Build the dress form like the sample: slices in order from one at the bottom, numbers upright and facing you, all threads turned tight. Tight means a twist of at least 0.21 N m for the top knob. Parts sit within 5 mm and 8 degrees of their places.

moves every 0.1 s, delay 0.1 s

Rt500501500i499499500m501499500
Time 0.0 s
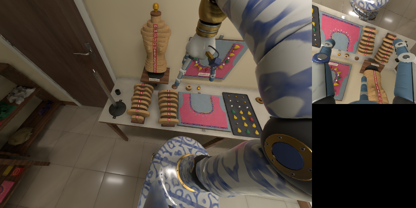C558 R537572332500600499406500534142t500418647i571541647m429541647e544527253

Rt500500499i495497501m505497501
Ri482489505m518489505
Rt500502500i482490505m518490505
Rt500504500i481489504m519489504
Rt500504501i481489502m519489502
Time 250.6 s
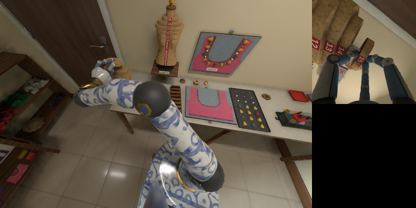C558 R439590373520506598499400506017t500476647i506510643m491510643e498555288

Rt500494500i512504502m491503502
Rt500494500i514504503m489503503
Rt500496500i514503503m489503503
Ri509501502m492502502
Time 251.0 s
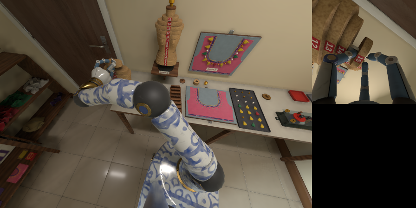C558 R439590373520506598499400506032t500470647i516513645m483512645e498555288

hold
Ri503500501
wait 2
R501500500501500500500
R500500500503500500500
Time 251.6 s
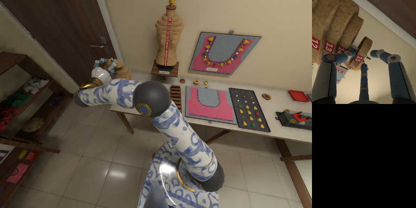C558 R439590373520506598499400506040t500469647i523513647m477514646e498556288

R500500500504500501500
R500500500504500501500
R500500500503500501500
hold
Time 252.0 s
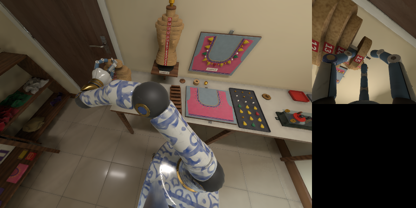C558 R440590373520501598500400501040t500469647i523513647m477514646e498556288

Rt500501500
hold
hold
R499500493t500493500i507504500m493503501
R498501486t500486500i511506500m489506501
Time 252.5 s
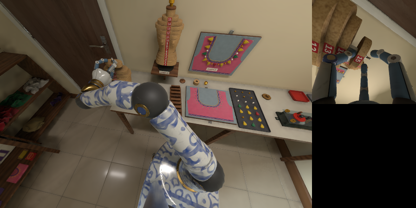C558 R439590373520500598501400500040t500469647i523513647m477514646e497557288

R497502481i510506500
R498503480t500492500
R505503482497500499500t500496500
R515501486494500499500t500501500
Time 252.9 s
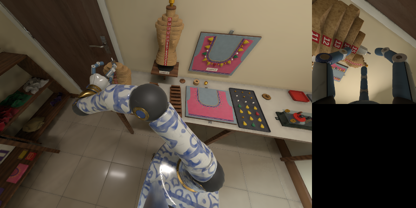C558 R439592364519502598500400502065t500456647i534520647m467519647e498554285

R530501490489500499500t500504500
R542503492485500499500e538470493
R549505494483500499500
R553506497482501499500
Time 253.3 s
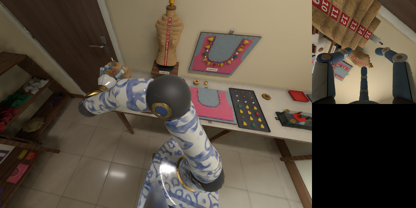C558 R453593360518517597498402518063t500460647i534520647m467520647e508545283

R553508499481501499500
R553509500481500499500
R553510502482500500500
R551512504483500500500
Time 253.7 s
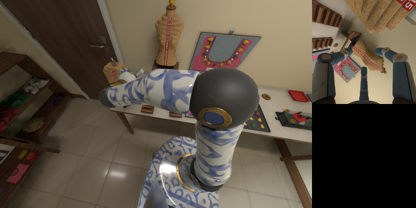C558 R479599360518545588496411546063t500460647i534520647m466520647e530532271

R550514506484500500500
R550516508484500500500
R549518509485500500500
R548521510486499501500
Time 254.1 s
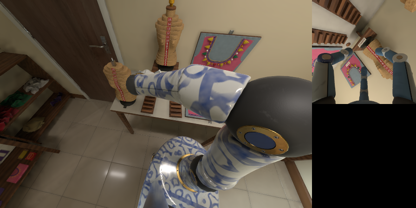C558 R498606362518562577496423563063t500460647i534520647m466520647e537529264

R547523511487499501500
R546523511488500501500
R545525512488500501500
R545527512489499501500
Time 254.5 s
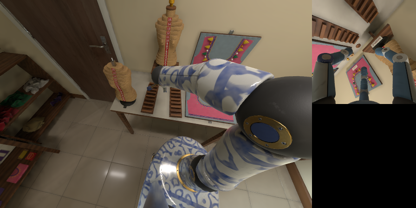C558 R518616366516576564496436577063t500460647i534520647m466520647e542529264

R544528512490499501500
R543529512490499501500
R543530512491499501500
R542531512491499501500
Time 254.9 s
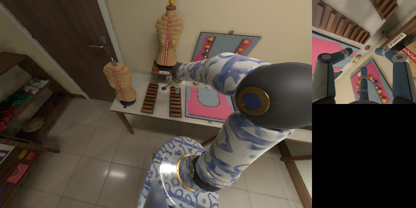C558 R537629371513585551497449586063t500460647i534520647m466520647e546531273

R541531511492499501500
R541532510492499501500
R541533509492499501500
R540534510493499502500
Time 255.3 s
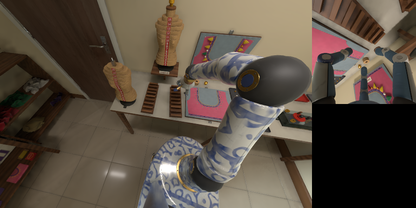C558 R556644376511591540496461592063t500460647i534520647m466520647e555537285

R539534510493499502500
R540534509493499501500
R537532509494499501500
R533529509495499501500
